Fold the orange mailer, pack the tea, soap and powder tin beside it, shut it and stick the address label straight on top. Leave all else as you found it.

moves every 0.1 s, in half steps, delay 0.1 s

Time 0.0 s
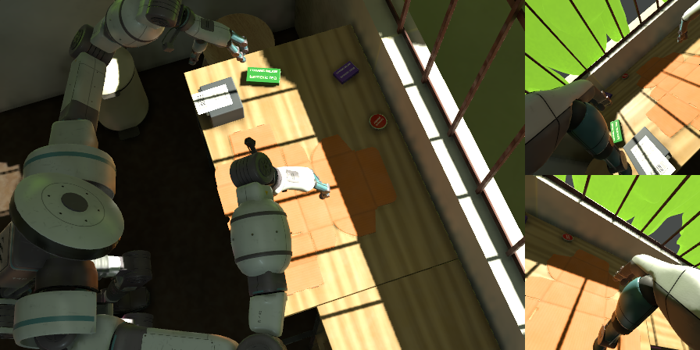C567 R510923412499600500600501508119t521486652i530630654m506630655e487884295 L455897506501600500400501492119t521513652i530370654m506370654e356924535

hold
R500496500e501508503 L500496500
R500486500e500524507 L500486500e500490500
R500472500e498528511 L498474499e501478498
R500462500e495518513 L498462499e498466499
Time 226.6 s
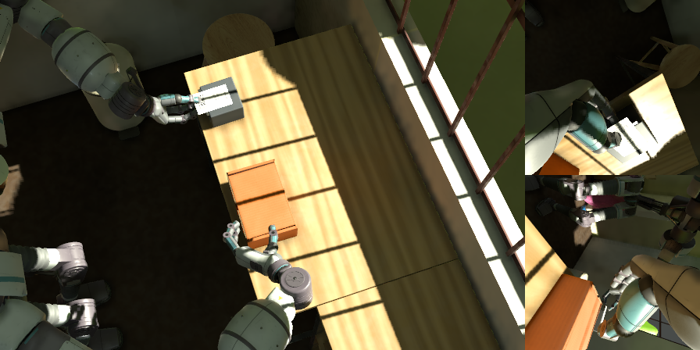C567 R480936389502543590400501502079t522509654i530608655m506608654e435878263 L431950498591527531526404509016t522462653i529427655m506424654e308870542

Lt499496500i500507499m500505500
Lt500496500m500505500
L500502500t500495500m500505500
Lt500495500m500505500
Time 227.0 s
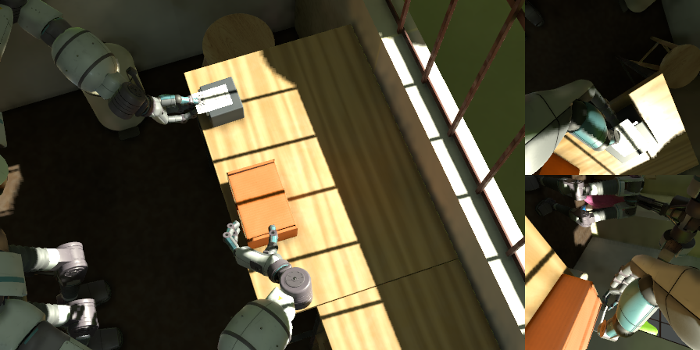C567 R480936389502543590400501502079t522509654i530608655m506608654e435878263 L430950498591527531526404509005t521458653i529434654m506431654e308870542

Lt500495500
Lt500499500i500499500m500501500
Lt500495498i500503499m500501499
Lt501491496i500507497m500502498
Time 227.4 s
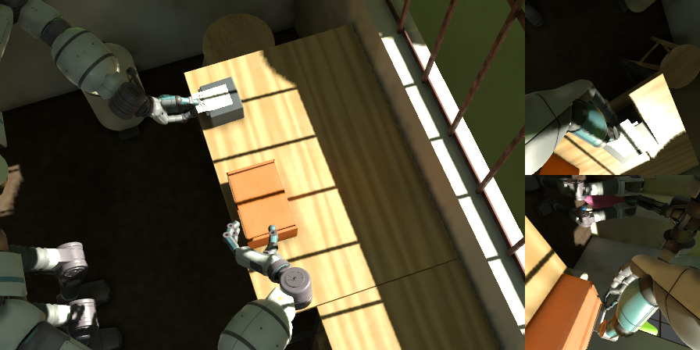C567 R480936389502543590400501502079t522509654i530608655m506608654e435878263 L430950498591527531526404509000t521454654i529434654m506435655e308870542

Lt501487496i500509497m501504498
Lt501488496
hold
Lt501488496i499508497
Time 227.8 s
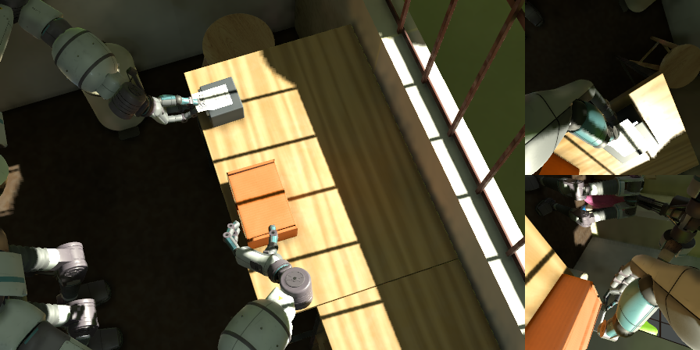C567 R480936389502543590400501502079t522509654i530608655m506608654e435878263 L431950498591527531526404509000t522452653i530436654m506436654e308870542

L498498499
L491490495
L483480490
L473470487
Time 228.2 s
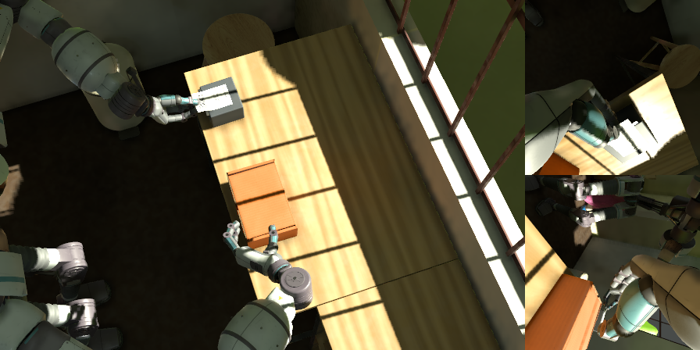C567 R480936390502543590400501502079t522509654i530608655m506608654e435878263 L430950498591527531526404509000t521452653i529436654m506436654e307870542

L467462485
L466454487e473474503
L468452484
L482454480502508501500
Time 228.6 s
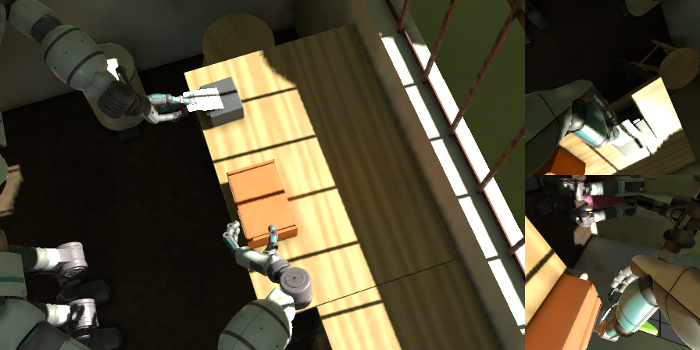C567 R480935389502543590400501502079t522509654i530608655m506608654e435878263 L424942495591527531526404509000t521452653i529436654m506435654e302866543

L499460474502518504500
L524466467503526506500
L539472460503532506500
L550476458503536506500
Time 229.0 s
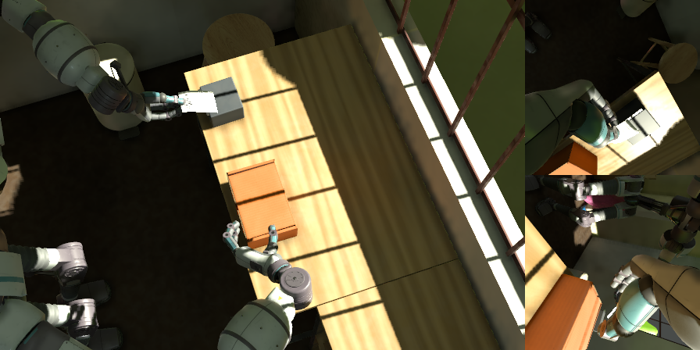C567 R480935389502543590400501502079t522509654i530608655m506608654e435878263 L423933489593530521529405504000t521452653i529436654m506435654e300863543

L550478458505538507500
L552476459505538507500
L550476458505538507500e549490499
L551478456505538507500e551488500
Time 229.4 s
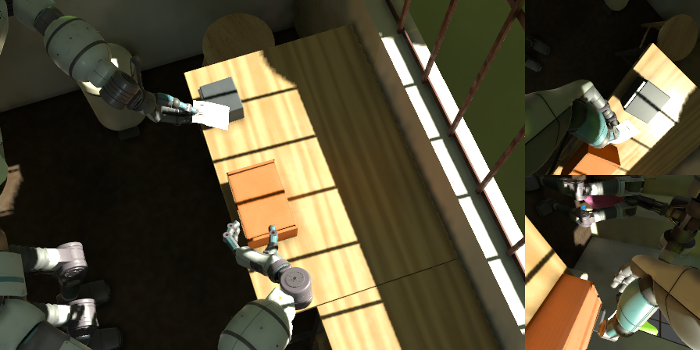C567 R480936389502543590400501502079t522509654i530608655m506608654e435878263 L434929479594535496534406493000t521452653i529436654m506435654e308863543

R500500500 L552480454505538507500e555492497
L552484454505536507500e559494495
L551488453505536507500e562494492
L553492450505536507500
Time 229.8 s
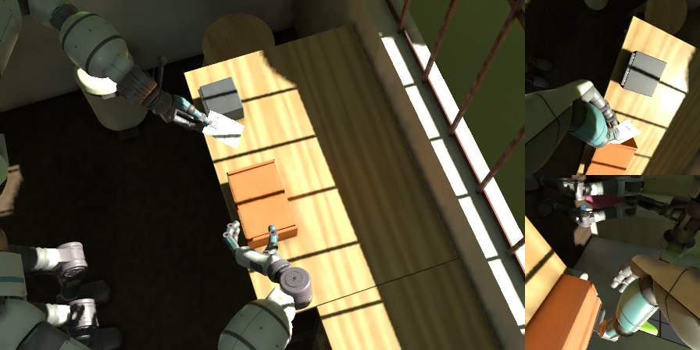C567 R480935389502543590400501502079t522509654i530608655m506608654e435878263 L444925468587540472536409480000t521452653i529436654m506435654e321861542

L555494446505538507500
L556496444503538506500
L554500443505536507500
L552504442505536507500e583496472
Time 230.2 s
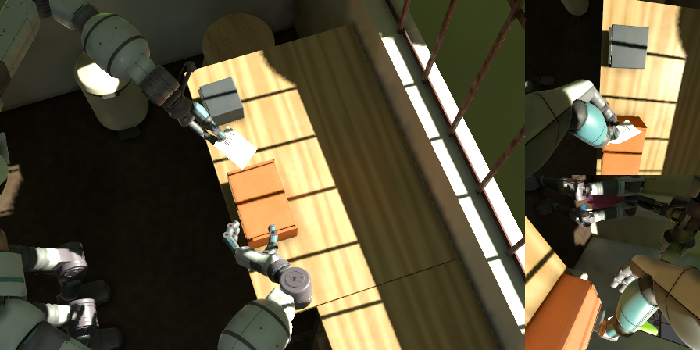C567 R480935389502543590400501502079t522509654i530608655m506608654e435878263 L455924456574546450534411468000t521452653i529436654m506435654e336860539

L553504441505536507500e586494467
L555506442505536507500e587496463
L556506440505538507500
L554506439505538507500
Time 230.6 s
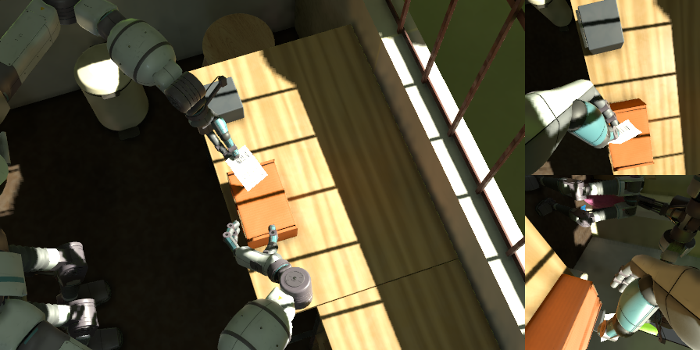C567 R480935390502543590400501502079t522509654i530608655m506608654e435878263 L466925443555551434529414457000t521452653i529436654m506435654e355860532

L554506439505536507500
L556506440505536507500
L552504442506534506500
L531502463502520504500
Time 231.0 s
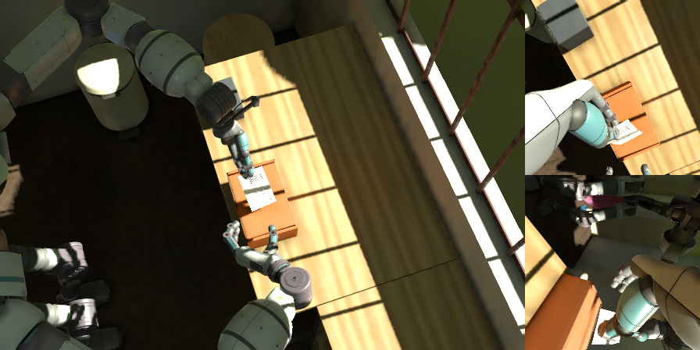C567 R480936390502543590400501502079t522509654i530608655m506608654e435878263 L477926429532556423520417448000t521452653i529436654m506435654e373861521

L511500485
L499500502
hold
L499500502501500498500
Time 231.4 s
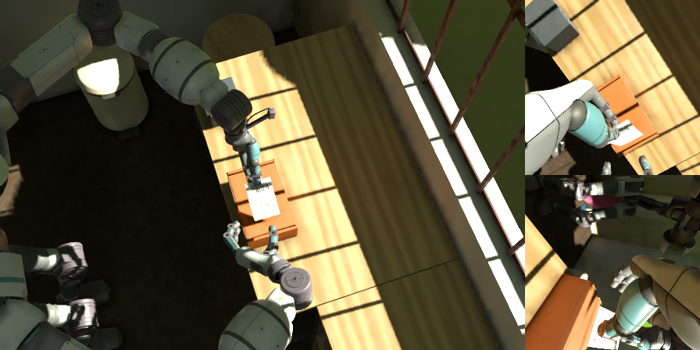C567 R480936389502543590400501502079t522509654i530608655m506608654e435878263 L481927424523557421517418445000t521452653i529436654m506435654e380861516

hold
R501502503 L501508503499498502500
R498504508 L497522510497496505500e496504502
R496506511 L495534513497496505500
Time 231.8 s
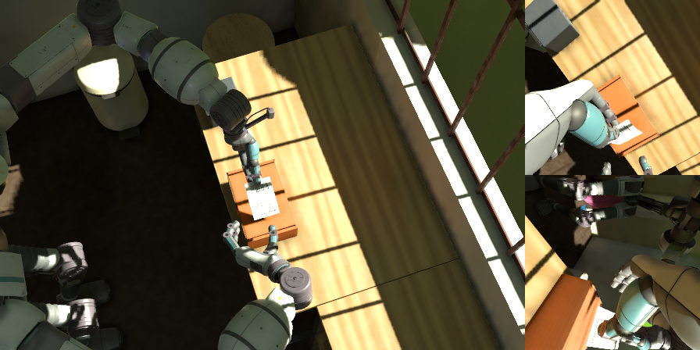C567 R480936390502543590400501502079t522509654i530608655m506608654e435878263 L481927424524557422517418445000t521452653i529436654m506435654e380862516

R496506511 L496536511
R497506510 L498534508t502489497i500509497m500504498
R497506510e504496505 L498530508
R496506511 L497528510
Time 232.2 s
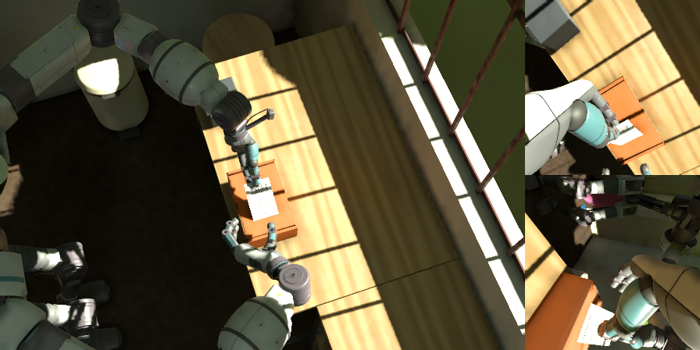C567 R479937392502543590400501502079t522509654i530608655m506608654e435879264 L480934426524557421520418447000t522452653i529436654m506435654e379864517

R496506511 L496528514
R496506511 L497522512
R496506511
R497504510
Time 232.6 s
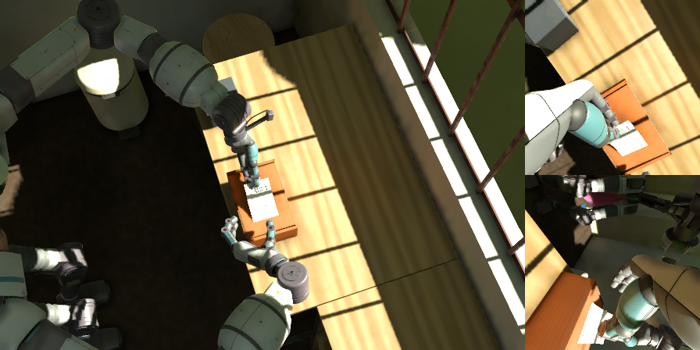C567 R478938394502543590400501502079t522509654i530608655m506608654e436879266 L479940429524557421520418447000t522452653i530437654m506435654e377867518

hold
hold
hold
hold
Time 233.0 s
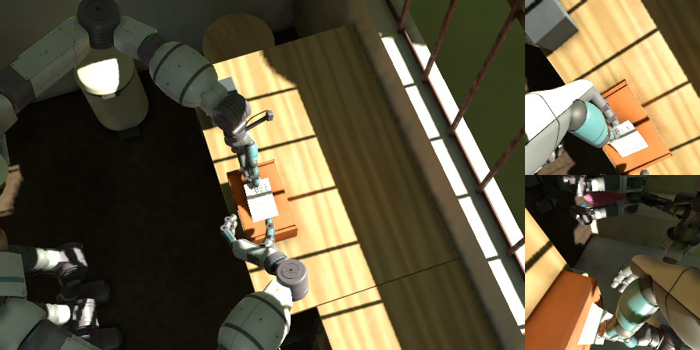C567 R478939395502543590400501502079t522509654i530608655m506608654e436879266 L479940429524557421520418447000t522452653i530437654m506435654e377867518

hold
hold
hold
R500498500
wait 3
R494510522
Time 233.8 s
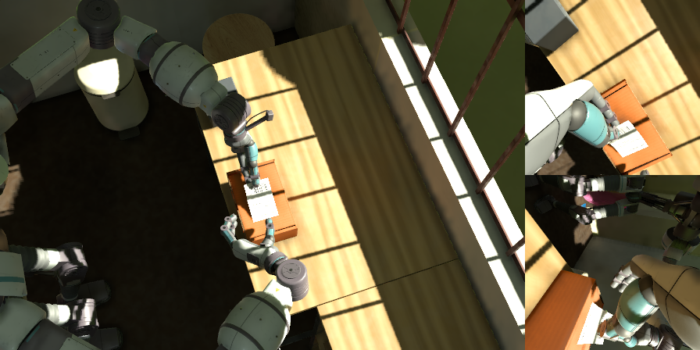C567 R478938395502543590400501502079t522509654i530608655m506608654e436879266 L479940429524557421520418447000t522452653i530437654m506435654e377867518

R487520541
R485528545
R488528532
R493528517
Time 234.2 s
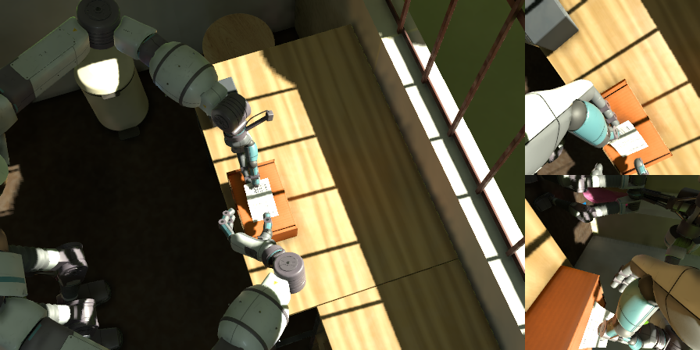C567 R476942402502543590400501502079t522509654i530608655m506608654e438882270 L479940429524557421520418447000t522452653i530437654m506435654e377867518

R497526505
R500518500
hold
Rt501499499
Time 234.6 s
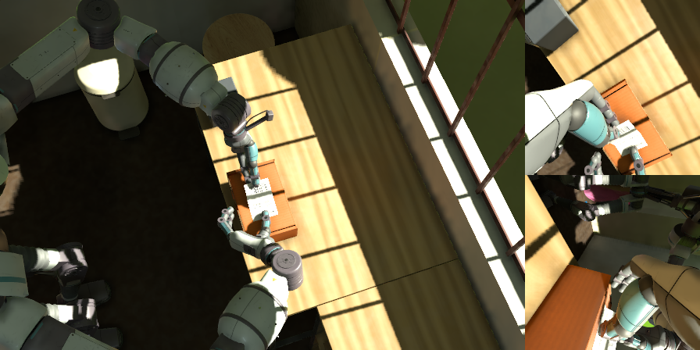C567 R475947404502543590400501502079t521509654i530608655m506608654e438884273 L479940429524557421520418447000t522452653i530437654m506436654e377867518

hold
R500502500
R500506500
R500512500t502499500
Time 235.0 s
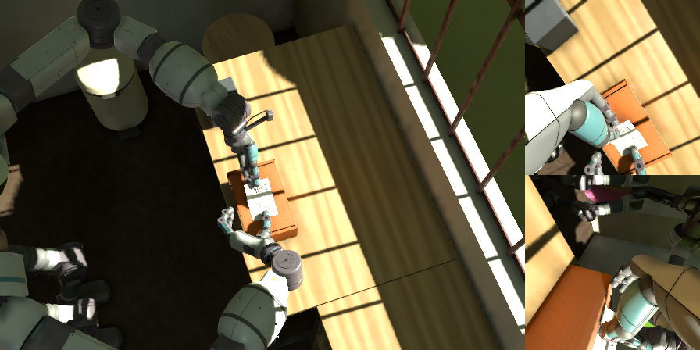C567 R475947404502543590400501502080t520508653i530608655m506608654e438884273 L479940429524557421520418447000t522452653i530437654m506436654e377867518

R500512500
R500512500t505499501
R502512501t507499501
R502514501t509500501
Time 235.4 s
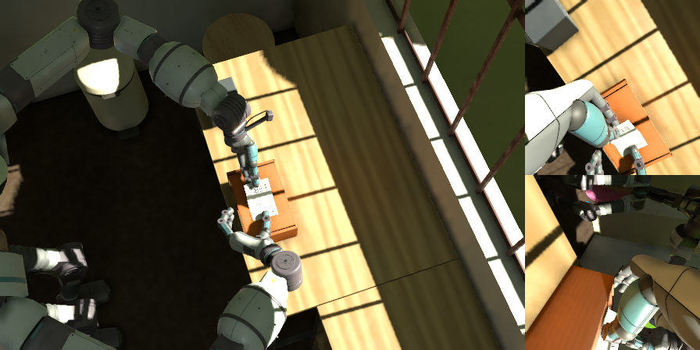C567 R475949404503543590400502502080t516508652i530608655m506608654e438885273 L479940429524557421520418447000t522452653i530437654m506436654e377867517

R502514501t511500501
R501514503t513500501
R501514503t515500501
R501516503t516500501
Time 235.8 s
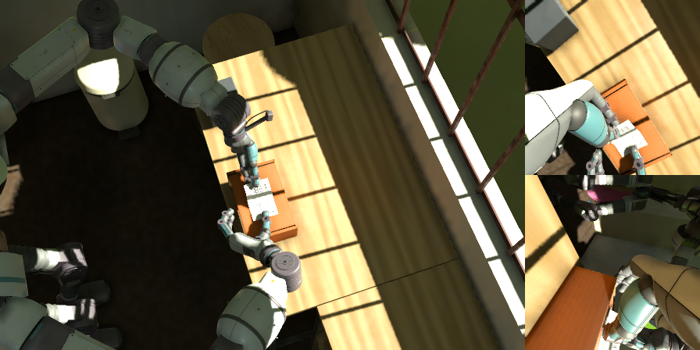C567 R475949404503542591400503502080t514508652i530608655m506608654e438886272 L479940429524557421520418447000t522452653i530437654m506436654e377867517

Rt518500501
Rt520500501
Rt521500501
Rt523500501
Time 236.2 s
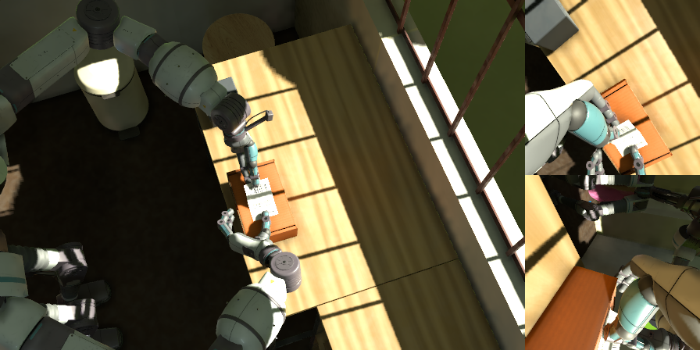C567 R475950404504542591400504502080t514508652i530608655m506608654e437886272 L479940429524557421520418447000t522452653i530437654m506436654e377867517

Rt524501501 Lt501491497i500506497m500503499
R502518504t525501501 Lt500497499i500502499m500501499
Rt526501501 Lt500501500i500499500m500499500
Rt527501501
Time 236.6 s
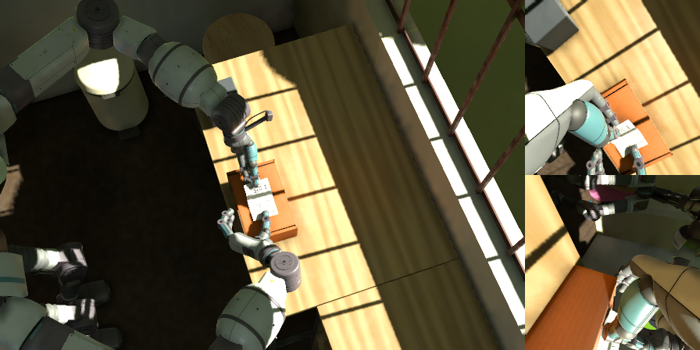C567 R475949404504542591400504502080t515508653i530608655m506608654e437886272 L479940429524557421520418447000t522452653i530436654m506435654e377867517

Rt528501501 Lt500501500i500499500m500499500
Rt529501500 Lt500501500i500499500m500499500
R501520503497500510500t530501500 Lt500503500i500497500m500497500
Rt531501499 Lt500507500i500489500m500492500
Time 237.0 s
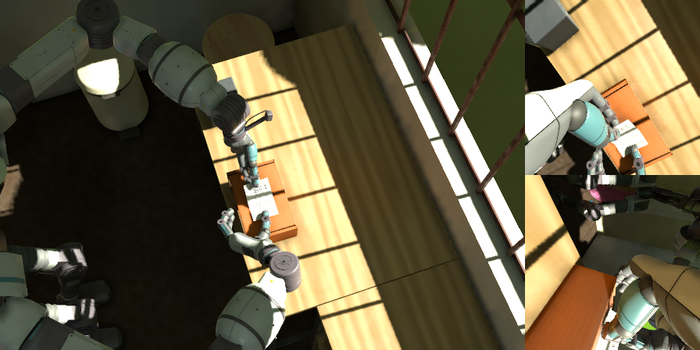C567 R475949404504541591400505502080t516508653i530608655m506608654e437886272 L479940429524557421519418447000t522454653i530434655m506433654e377867517

Lt500508500i500484500m500490500
R502522501t531502499 Lt500505500i500487499
Rt531502499 Li499491499m500496500
R502520501t532502499 Li500499500
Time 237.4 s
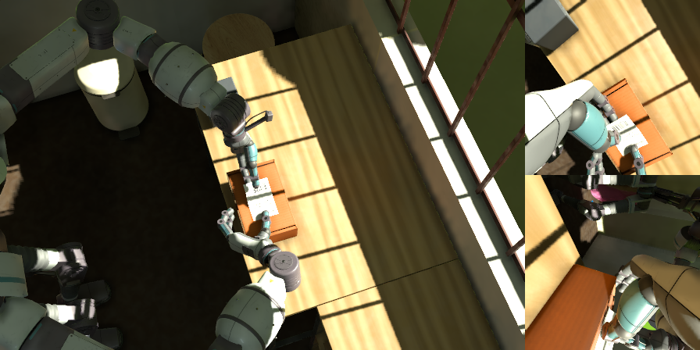C567 R475949404504541591400506502080t517508653i530608655m506608654e437885272 L479940428524557421519418447020t522461653i530419654m506423655e377867517

Li500504501m500499499
Rt532502499 Lm500500499
Li500504500
R503520499t531503499 Lm500501499
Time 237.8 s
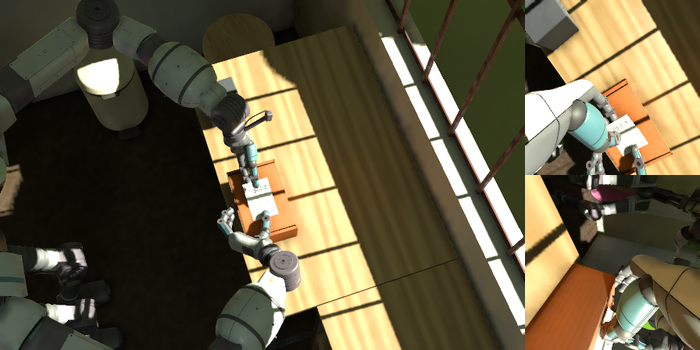C567 R475949404504541591400506502080t519508653i530608655m506608654e437885272 L478940429524557421519418447020t522461653i530422655m506421655e377867517

Lm500502499
Rt530503499
R501522498t529503499
R501520498t528503499 Lm500502499
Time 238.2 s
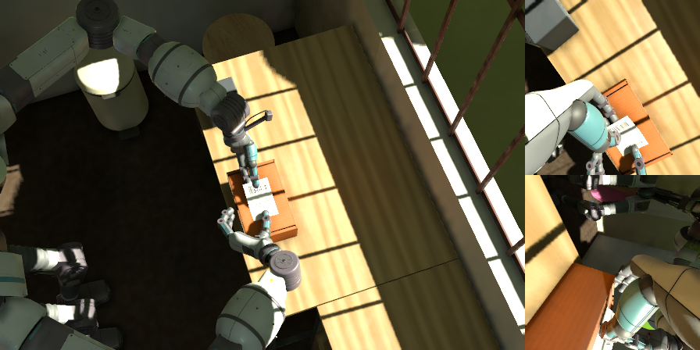C567 R475948404504541591400506502080t520508653i530608655m506608654e438885272 L478940429524557421519418447019t522461653i530423654m506422654e377867518

hold
L503504506
Rt527503499 L500502512m500501500
L497502517
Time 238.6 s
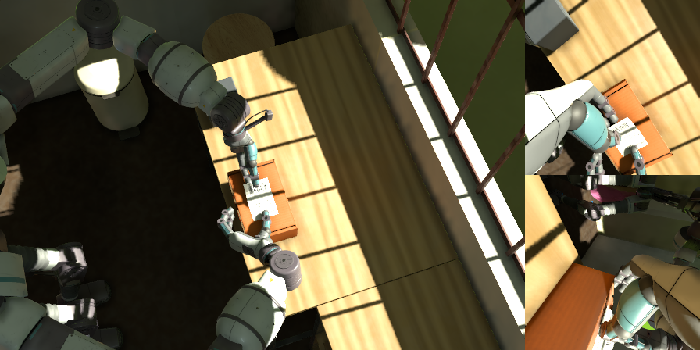C567 R475948404504541591400506502080t520508653i530608655m506608654e438885272 L479940429524557421519418447018t522462653i530423654m506423654e377867518

Rt526503499 L497502521
L497502526
L497500521503500502500t500499500i500501500m500501500
L501490514516500505500t500495500i500505500m500504500
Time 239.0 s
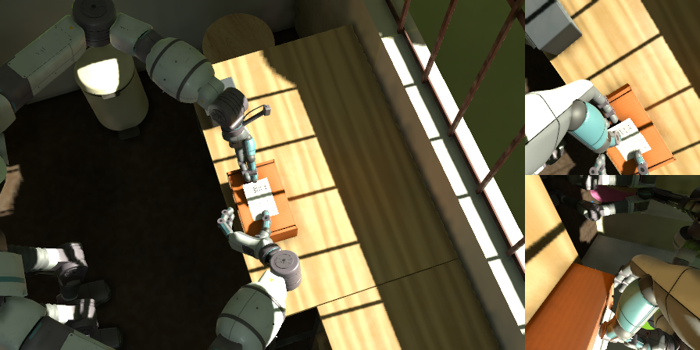C567 R475948404504541591400506502080t520508653i530608655m506608654e438885272 L477940433524557421520418447018t522462653i530423654m506424654e375867519

Rt525503500 L503474506528502507500
L509462493534504509500t500495500i500505500m500504500e545440471
Rt524503500 L512462484534502509500t500496500i500505500m500504500e557440457
L517474471534502509500t499496500i500505500m500504500
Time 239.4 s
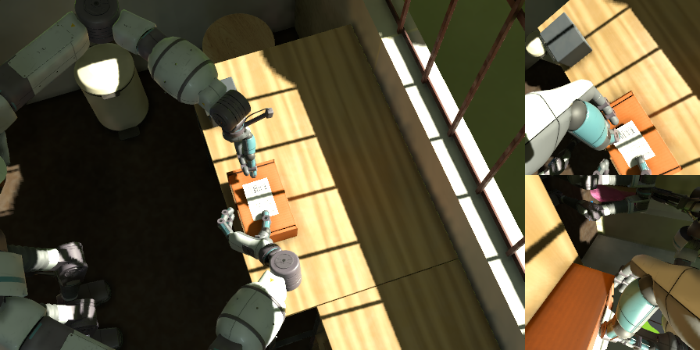C567 R475948404504541591400505502080t520508653i530608655m506608654e438885272 L477934435520572433522430432008t522456653i530428655m506428654e379860517

L519490460533502508500t499496500i500505500m500504500
Rt523503500 L519502451530500508500t500496500i500505500m500504500
L519508451525500508500t500496500m500504500
L513508466516500505500t500499499i500502499m500501500
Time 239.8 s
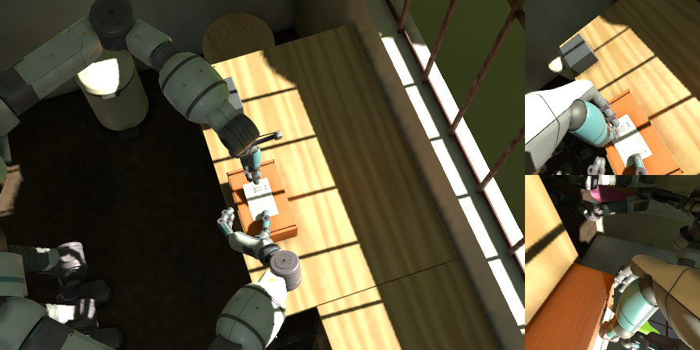C567 R475948404504541591400505502080t520508653i530608655m506608654e438885272 L480932427515586451525448418000t521452653i530434655m506433654e393851505

Rt523503499 Lt501494498i500505498m500502499
Rt523503499 L503504502502500501500t501489496i500508497m500503498
Lt502486495i500510496m500504498
Lt501493498i500505498m500501500
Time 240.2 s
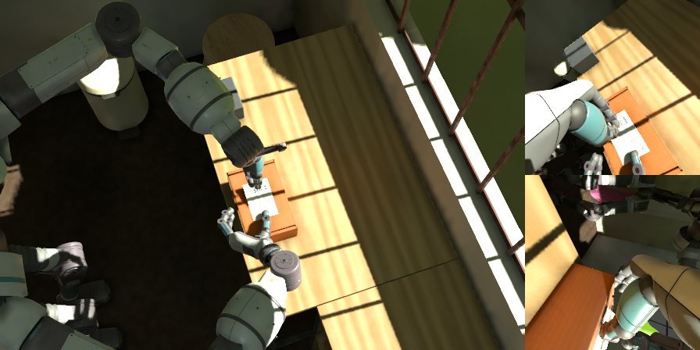C567 R475948404504542591400505502080t520508653i530608655m506608654e438885272 L481933424514588455525453415000t521449652i530436654m506436653e398850499

L503502499t500499500i499502499m500498501
Li499502500m500498501
L507510492i500502500
L513522478
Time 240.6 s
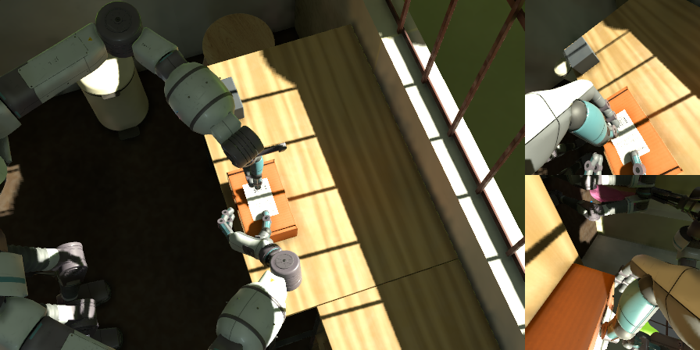C567 R475948404504541591400505502080t519508653i530608655m506608654e438885272 L481933424514588455525453415000t521450653i530435655m506435654e398850499

Rt522504500 L517530466
R501520498 L517532466
L513530478
L506528490i499503499
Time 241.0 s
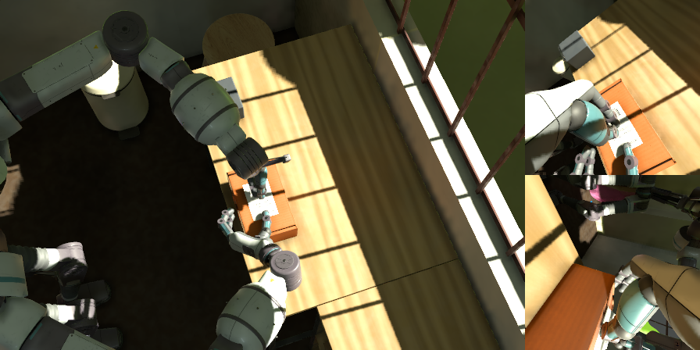C567 R475948404504541591400505502080t519508653i530608655m506608654e438885272 L483939418514588455525453415000t521450653i530435655m506435654e402853494

Rt523504501 L503526499
L502528501
L503522499
L504512500
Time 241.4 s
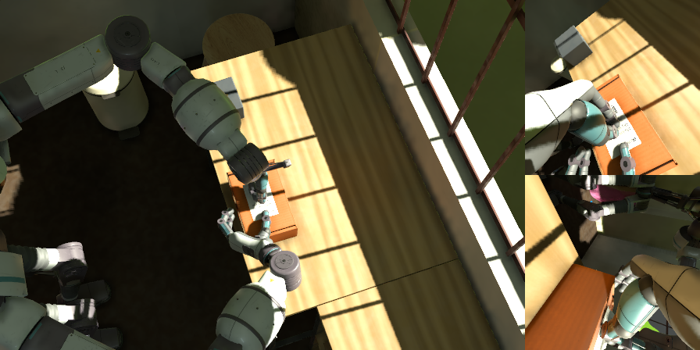C567 R475948404504542591400505502080t519508653i530608655m506608654e437885272 L483944417514588455526453415000t521450653i530436655m506435654e403856492

R500520500t523504500
hold
hold
hold
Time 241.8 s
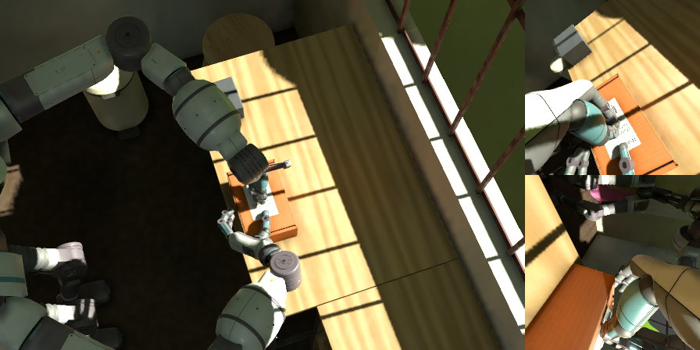C567 R475948404504541591400505502079t519508653i530608655m506608654e437885272 L484944417514588455525453415000t521450653i530436655m506435654e403857492

hold
Rt523504499 L506506501i500502499
hold
hold
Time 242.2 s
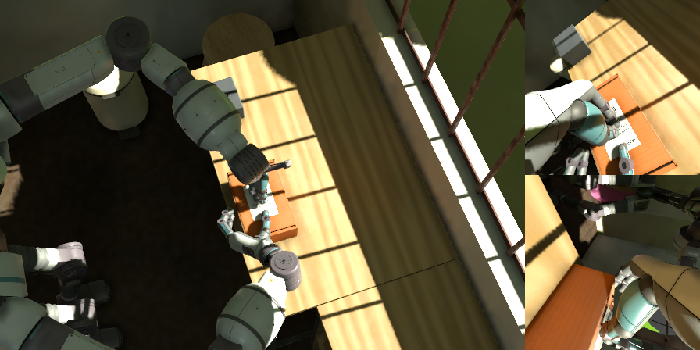C567 R475948404504541591400505502080t519508653i530608655m506608654e437885272 L484945417514588455525453415000t521450653i530436655m506435654e403857492

hold
hold
L504506500
L504510500
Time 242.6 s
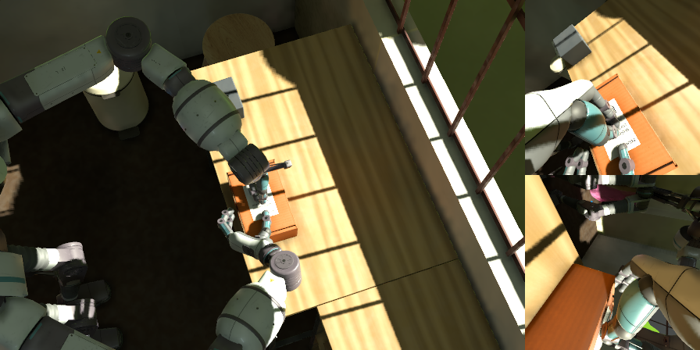C567 R475948404504541591400505502080t519508653i530608655m506608654e438885272 L484945417514588455525453415000t521450653i530435655m506435654e403857492

L503516499
Rt523505500 L503518499
L503520499
hold
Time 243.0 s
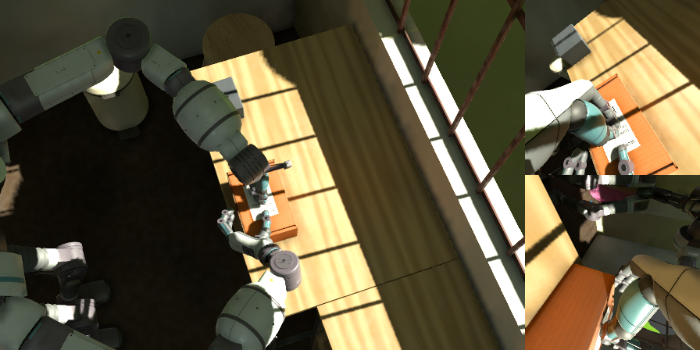C567 R475948404504542591400505502080t519507653i530608655m506608654e438885272 L484946418514588455525453415000t520451653i530437654m506436653e403858492

R503522499 Lt501497499i500499500
Lt501497499
Rt523506501 L503518499
L501518505i501499501
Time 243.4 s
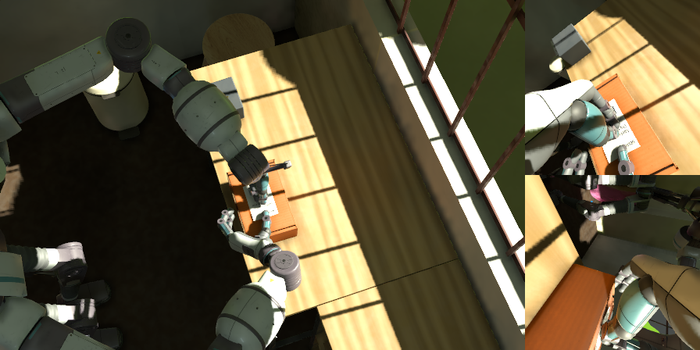C567 R475949404504541591400505502080t519508653i530608655m506608654e438885272 L484946418514588455525453415000t520451653i530437653m506436653e403858492

L500518512t501498499
Rt524506500 L498518520
L496518527i500496501
L494518529
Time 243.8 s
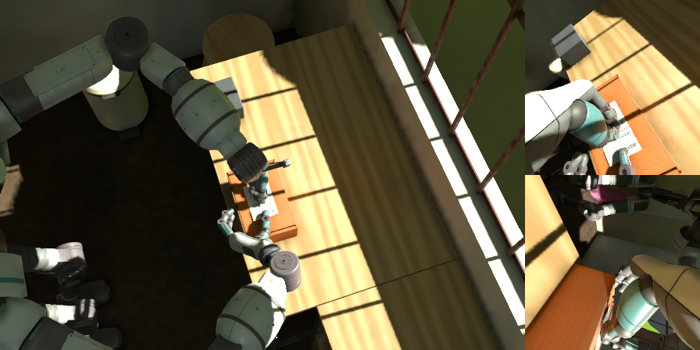C567 R475949404504541591400505502079t518508653i530608655m506608654e438885272 L483946420514588455525453415000t520453653i530440653m506438652e402858493

L494516529t501496499
R500522500 L494518526i501495502
L494518526t501497499
L496518527
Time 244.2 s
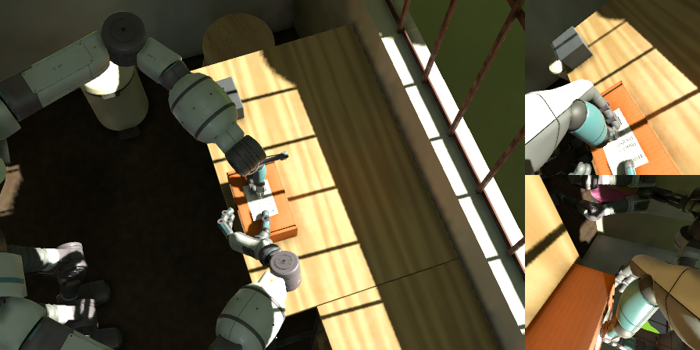C567 R475949404504541591400505502080t519508653i530608655m506608654e438885272 L482947425514588455525453416000t520453653i530440653m506439652e399858497

L494520529
Rt524506499 L494520529i501494502
L495518525
L499518518
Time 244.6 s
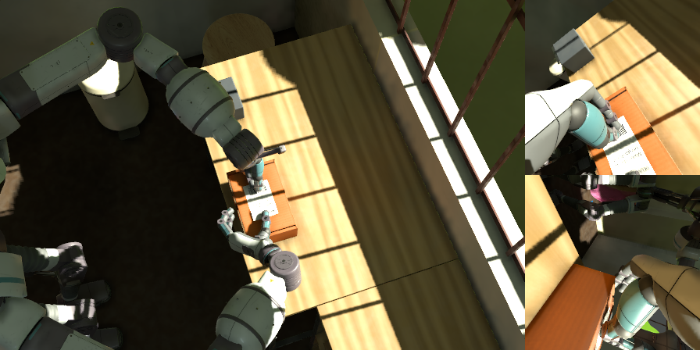C567 R475949404504541591400505502080t519508653i530608655m506608654e438885272 L480947429514588455525453416000t520454653i530441652m506440651e396858500

Lt500497498
L501518505t500497499
hold
R501520503 Li501493502
R498520511t524507500
R495518520 L501520505i501493503
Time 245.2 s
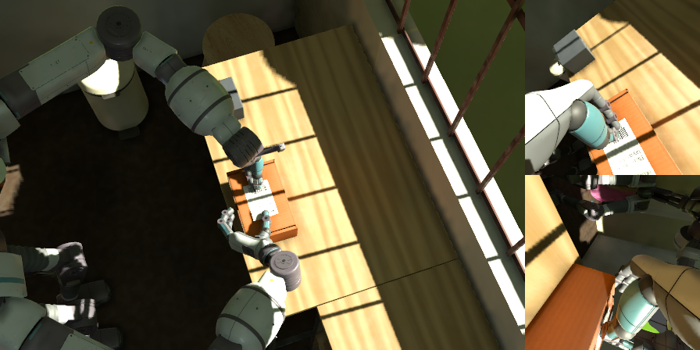C567 R475949404504541591400505502080t519508653i530608655m506608654e438885272 L480947430514588455525453416000t519454653i530441652m506440651e396858501

R492518525
R492518530
R492520533 Lt500498499
R492520533t521509500
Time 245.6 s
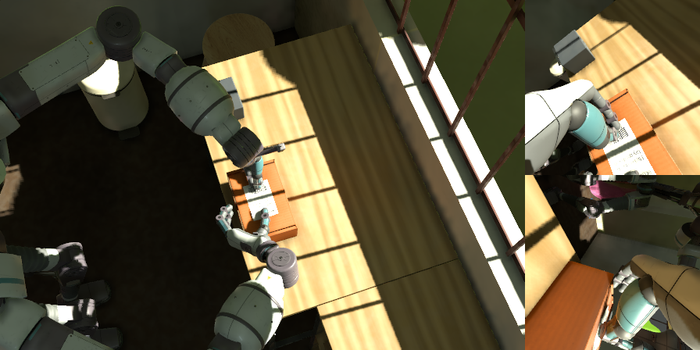C567 R474948407506542591400505504081t521507653i530608655m506608654e438886273 L480947430514588455525453415000t519454653i530441652m506440651e396858501

R493518531
R493518531t520509500 Li501492503
R492518533
R491518532t519509500
